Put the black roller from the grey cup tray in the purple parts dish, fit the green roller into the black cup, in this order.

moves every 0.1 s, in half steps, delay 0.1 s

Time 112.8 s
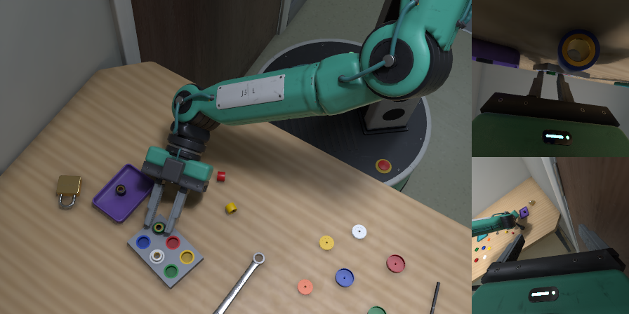C561 R493682476441551437438522575110e559670595 L479738341471549418594499466027e564652370

hold
L503482505
L504460507500500500515
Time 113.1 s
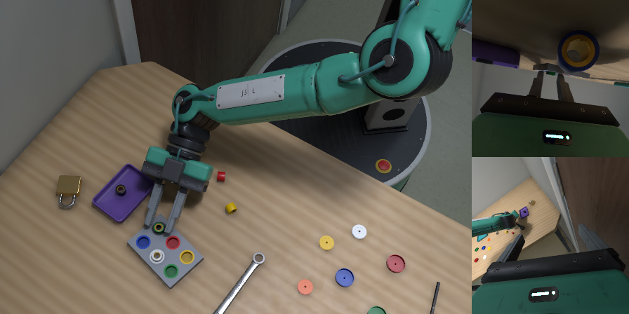C561 R493682476441551437438522575110e559670595 L479738341471549418594499466027e564653371

L509442521
L514436539500500500537
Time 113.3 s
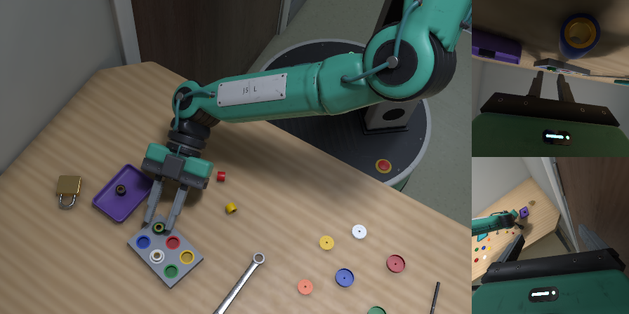C561 R492682476441551437438522575110e559670595 L479735342471549418594499466039e566651368

L517440546
L515448545499500502540
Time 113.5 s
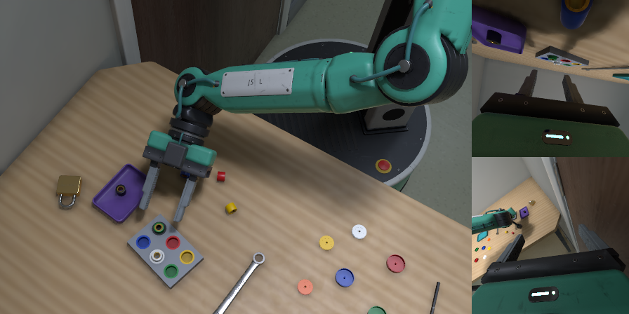C561 R493682476441551437438522575110e559670595 L480729346471549418594499466063e568649365

L512462539499500502534
L511472530
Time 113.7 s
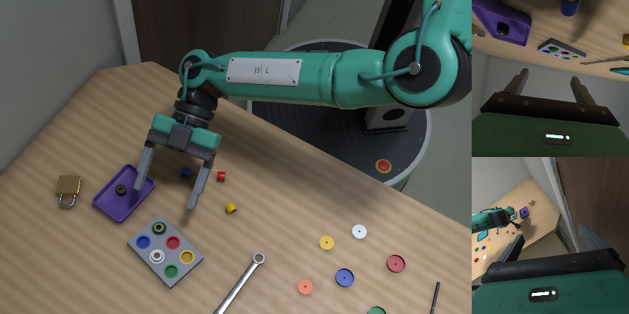C561 R493682476441551437438522575110e559670595 L482723350470549418594499466096e570648364

L506482518
hold
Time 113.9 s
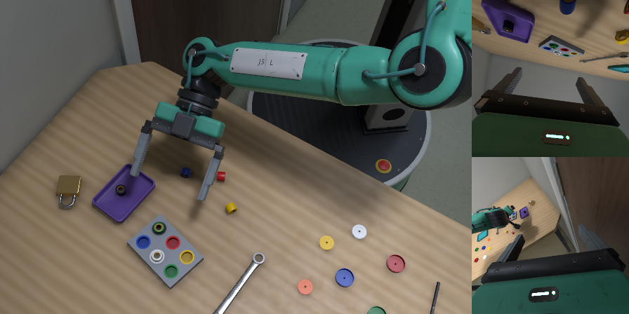C561 R493682476441551437438522575110e559670595 L483720353470549418594500466110e571647363

L501496502
hold
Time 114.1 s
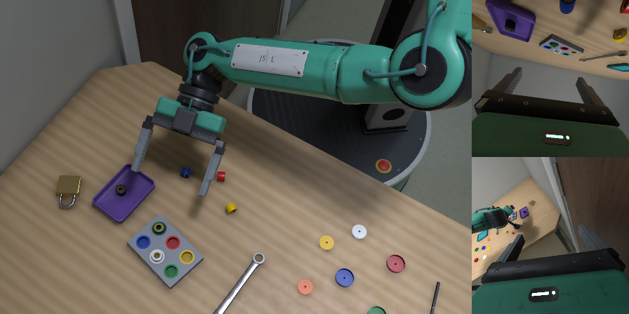C561 R493682476441551437438522575110e559670595 L483720354470549418594500466110e572647363

hold
L501498502
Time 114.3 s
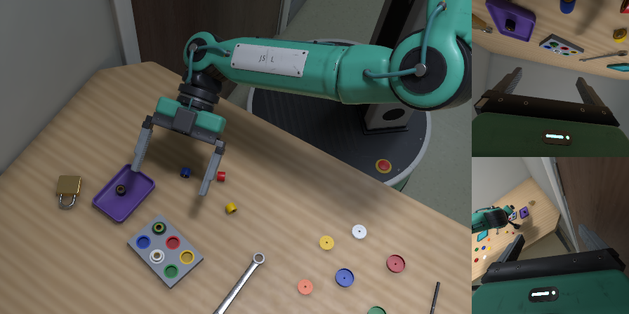C561 R492682476441551437438522575110e559670595 L483720354470549418594500466110e572647363

hold
hold
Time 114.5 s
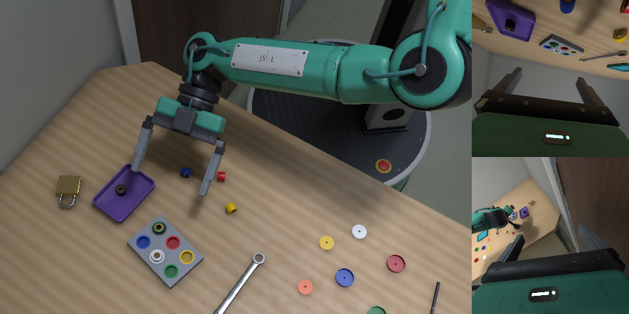C561 R492682476441551437438522575110e559670595 L483720354470549418594500466110e572647363

hold
hold
